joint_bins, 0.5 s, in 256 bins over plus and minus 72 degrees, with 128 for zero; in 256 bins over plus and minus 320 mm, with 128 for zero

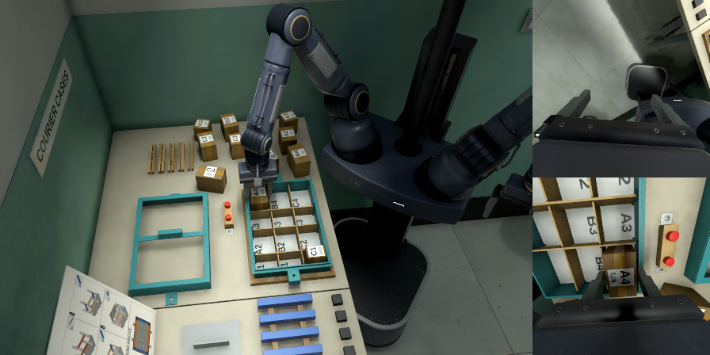R joints 10 26 -11 118 -27 33 -38, 368 -325 77, -1 0 -100, 65 -76 -1, 58. L joints -17 -14 -21 113 -26 80 1, 289 332 311, 0 0 -100, 0 -100 0, 110. Torso joints 578. Base. Camera 1108 196 1135, -56 -37 -74, -55 84 0

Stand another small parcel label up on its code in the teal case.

143 107 128 132 133 138 101 181 128 128 128 128 128 128 128 255 128 128 128 128
